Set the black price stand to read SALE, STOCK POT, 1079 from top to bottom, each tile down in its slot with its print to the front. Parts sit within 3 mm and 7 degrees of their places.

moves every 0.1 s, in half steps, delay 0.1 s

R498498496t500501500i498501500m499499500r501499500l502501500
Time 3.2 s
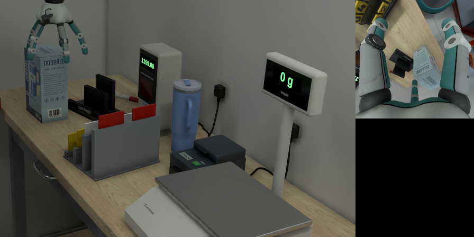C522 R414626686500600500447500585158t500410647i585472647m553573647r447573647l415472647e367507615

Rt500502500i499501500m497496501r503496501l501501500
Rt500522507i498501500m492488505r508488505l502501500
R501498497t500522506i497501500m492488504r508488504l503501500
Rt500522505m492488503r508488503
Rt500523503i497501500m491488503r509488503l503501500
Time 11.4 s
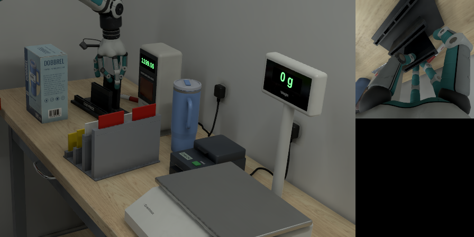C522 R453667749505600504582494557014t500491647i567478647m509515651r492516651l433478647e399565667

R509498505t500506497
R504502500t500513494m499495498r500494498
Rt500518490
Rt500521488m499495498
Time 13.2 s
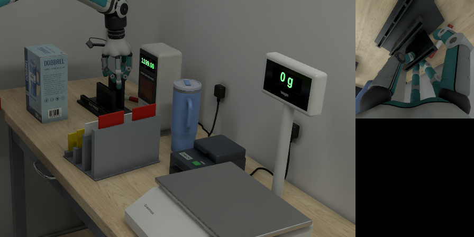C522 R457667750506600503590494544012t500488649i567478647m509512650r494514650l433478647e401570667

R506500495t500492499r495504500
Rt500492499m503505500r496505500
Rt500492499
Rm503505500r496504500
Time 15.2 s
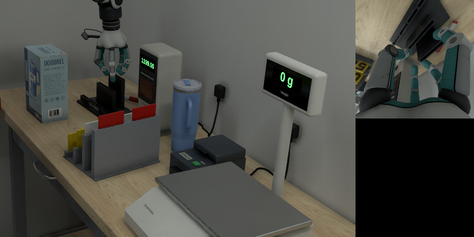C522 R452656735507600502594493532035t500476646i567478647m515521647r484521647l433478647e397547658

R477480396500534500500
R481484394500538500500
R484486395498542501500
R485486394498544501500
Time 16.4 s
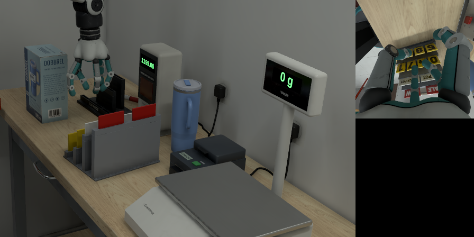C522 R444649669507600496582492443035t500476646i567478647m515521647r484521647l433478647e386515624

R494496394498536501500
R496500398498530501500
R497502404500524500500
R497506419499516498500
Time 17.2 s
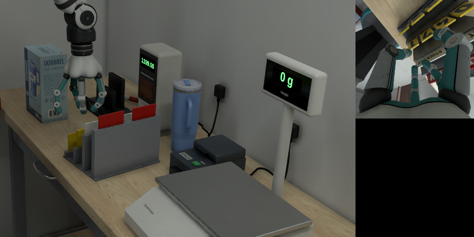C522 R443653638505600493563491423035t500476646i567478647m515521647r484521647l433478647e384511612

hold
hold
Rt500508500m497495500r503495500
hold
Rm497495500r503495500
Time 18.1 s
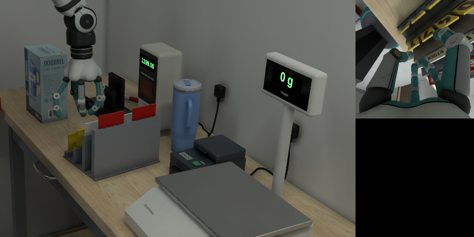C522 R443653638505600493563491423019t500484646i567478647m511514647r489515647l433478647e384511612

hold
hold
R499514498
R497530499
R497544499
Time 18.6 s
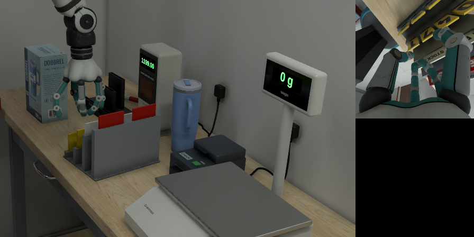C522 R443654638505600493563491423017t500484646i567478647m510514647r491513647l433478647e385511612

R497548499
R499542498
R499534498
R499528498
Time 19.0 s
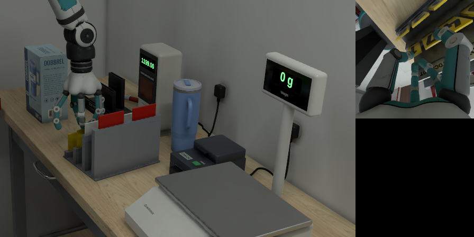C522 R443665638505600493563491423017t500484646i567478647m510514647r491513646l433478647e394516617

R496524497
R498514496
hold
R499498498
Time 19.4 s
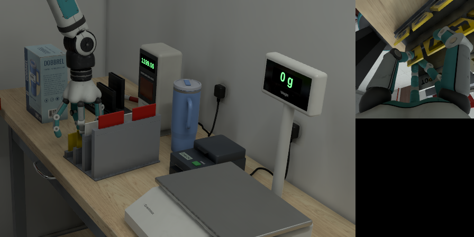C522 R443669638505600493563491423017t500484646i567478647m510514647r491513646l433478647e396518618

hold
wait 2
Rt500509500m493491495r506491495
hold
Rt500509499m493491494r506491495
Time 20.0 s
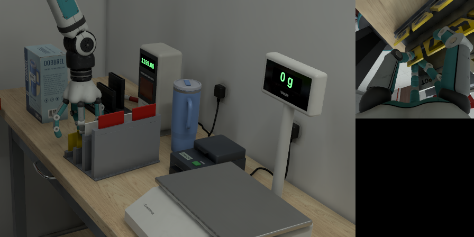C522 R443669638505600493563491423005t500489647i567478647m507508645r493508644l433478647e396518618

Rt500506498m494492494r506492495
Rt500509496m493492494r507493495
Rt500513494r507493494
Rt500515492m493492494r507493494
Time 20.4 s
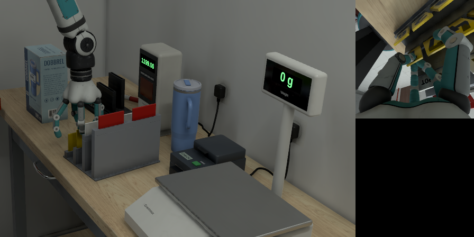C522 R443669638505600493563492423003t500490648i567478647m506507644r494507644l433478647e396518618

Rt500517490m492491493
Rt500517489
Rt500518488
Rt500518486
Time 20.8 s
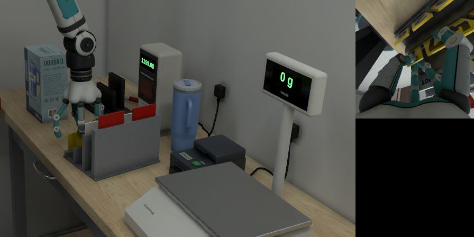C522 R443669638505600494563492423003t500492647i567478647m506508645r494508644l433478647e396518618

hold
R498496496
R499484498
R499470498
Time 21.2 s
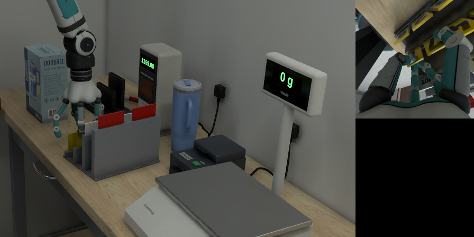C522 R443668638505600493563492423003t500493646i567478647m506508645r494508644l433478647e395517618

R498458501
R494448507500498500500
R489438527500490500500
R482432551502484499500
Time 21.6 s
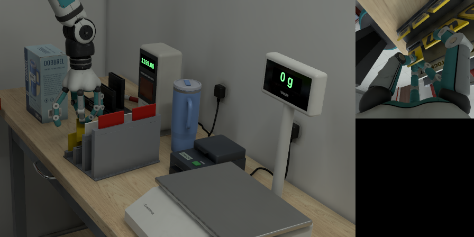C522 R442659639506600493564491424003t500493646i567478647m506508645r494508644l433478647e390514615

R481434571502480499500
R479442583503474501500
R481452591501470502500
R483458594503468501500
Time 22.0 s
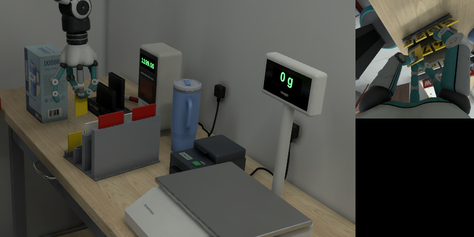C522 R438646656507600496576492436003t500493646i567478647m506508645r494508644l433478647e380510615

R484462596503466501500
R486466597503466501500
R487470599503464501500
R487474599505462502500
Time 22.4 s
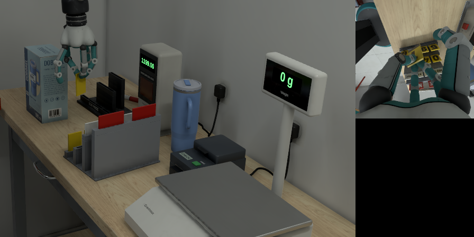C522 R435638680508600498591492460003t500493646i567478647m506508645r494508644l433478647e377511622

R487478599505460502500
R490482600503460501500
R489486603503460501500
R489490603504458503500
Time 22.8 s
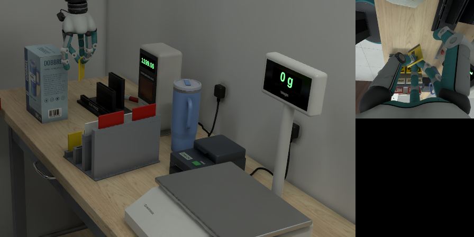C522 R432635702506600502599494488003t500493646i567478647m506508645r494508644l433478647e379515631

R491494602504458503500
R492500601503460501500
R492508601503462501500
R492516601504464503500
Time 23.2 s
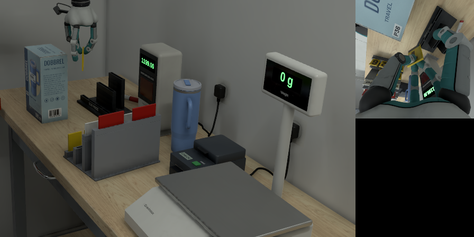C522 R430635725504600505598495518003t500493646i567478647m506508645r494508644l433478647e382524644

R493526598504464503500
R493538594503466501500
R493556583503468501500
R496570571503470501500
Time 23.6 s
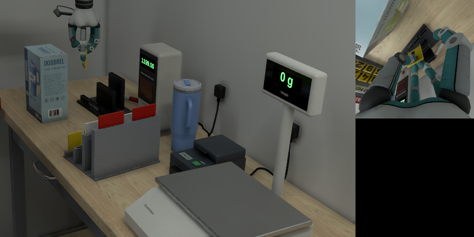C522 R429644746501600506591497542003t500493646i567478647m506508645r494508644l433478647e386539659

R497582550503474501500
R499586531503480501500
R500578513503486501500
R500562504503492501500
